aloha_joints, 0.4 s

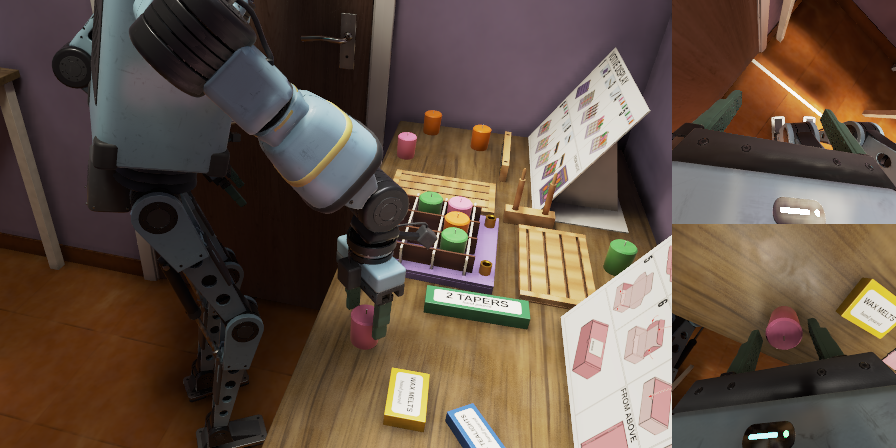R joints 68 112 -101 114 -97 43 -4, 158 -588 852, 1 0 -100, 14 -99 0, 64. L joints -36 8 -10 109 0 -25 3, 138 196 638, 52 -16 -84, -18 -98 7, 110. Torso joints 492. Base. Camera -141 -1168 1447, 32 77 -55, 93 -37 3
[-0.632, 0.140, -0.183, 1.897, -0.007, -0.443, 0.052, 1.00, 1.186, 1.949, -1.771, 1.988, -1.694, 0.758, -0.075, 0.59, 0.492, 0.000, 0.000, 0.000]

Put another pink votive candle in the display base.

[-0.632, 0.140, -0.183, 1.897, -0.008, -0.443, 0.052, 1.00, 1.186, 1.952, -1.773, 1.988, -1.690, 0.749, -0.080, 0.25, 0.492, 0.000, 0.000, 0.000]
